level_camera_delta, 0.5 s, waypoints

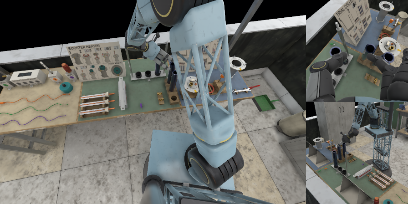R 61 616 701, 60 69 40, 56 -1 -83, 57, tips 0 -41 176, 30 124 157, 0 39 178, -30 124 157. Camera 1688, 0 88 47, 100 0 0

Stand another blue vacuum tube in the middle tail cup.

R569513392500468501501t500500500i500500500m500500500r500499501
